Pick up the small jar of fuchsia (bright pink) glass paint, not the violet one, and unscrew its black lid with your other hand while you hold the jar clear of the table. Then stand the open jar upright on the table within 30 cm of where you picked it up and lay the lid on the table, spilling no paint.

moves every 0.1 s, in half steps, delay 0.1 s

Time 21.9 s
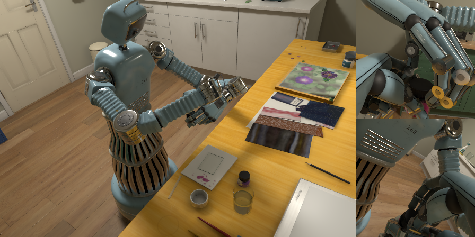C538 R497667472500600499466500594045t516559627i525620627m506620627r489621622l472624606e446637418 L498675472429565527544510589038t516439628i526385628m507384627r491435558l478438551e517682552

Rt500505499i500495500m500495500r500495500l500495500
Rt500498500i500499500m500495500r500495500l500495500
Rt500504500i499497500m500499500r500495500l500495500
Rt500515498i499490499m500496499
Rt501525495i499485497m500494498
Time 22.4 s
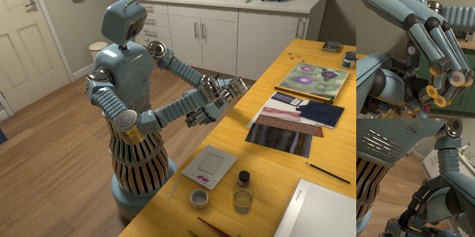C538 R497667472500600500466500594036t517563627i525616627m506614627r489613622l472615606e446637418 L498675472429565527544510589038t516439628i526385628m507384627r491435558l478438551e517682552

Rm500493498
Rt502523495i498484497m500491498
Rt502523495i498483497m500490498
hold
hold
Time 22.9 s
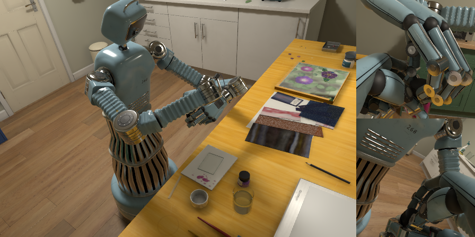C538 R497667472500600499466501594031t516568627i525615627m506616627r489611622l472614606e446637418 L498675472429565527544510589038t516439628i526385628m507384627r491435558l478438551e517682552

R498498500500476500500 L498500496500524500500
R498498500500452500500e550484536 L496500492500546500500e521454428
R500500500500444500500e556466541 L496498490500556500500e527432420
R498498502500442500500t498521494i498480496e554456546 L494498494500558498500e523422416
R498498502498440500500e552448550 L494496498500558498500e513418412
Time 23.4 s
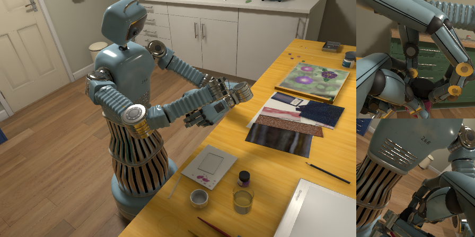C538 R497667472500600500443500582030t521569627i525617628m506615627r489611622l472614606e454634424 L497675472438565544565511575037t519439628i526385628m506385627r491435558l478438551e521674540

R498500500498444500500e546434550 L494498498500556498500e507414416
R496500498496464500500t497521495m501496499 L500496502500538498500t497479496i498521496
R496500496498484500500t499523494i499474495m500496500r500496500l500496500 Le502470478
R496504496
Lt495480496
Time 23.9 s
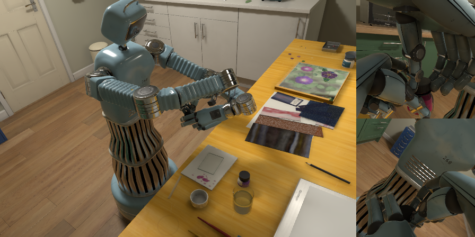C538 R497666472501600501418500558025t519572626i523618628m506607626r489610622l472613606e463623433 L497676471458565563587510548036t521435628i525381627m506384628r491435558l478438551e523659525

Rt498517496i500480497m500498500
Rt499506499i500493500m500499500r500501500l500501500
Rt500499499i500501500m500501500r500503500l500503500
Rt500497499i500503500m500504500r500505500l500505500
Rt500496500i500505500m500506500r500506500l500506500 Lt496480495
